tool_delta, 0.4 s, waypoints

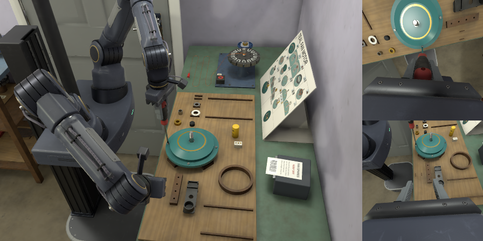R -129 746 594, 12 71 70, 99 0 -16, 50. L -114 757 907, 0 100 0, -46 0 -89, 31. Base. Camera 958, -4 66 75, 100 6 0

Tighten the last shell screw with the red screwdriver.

R500500500500500500500 L501496504500500612469 B500500500
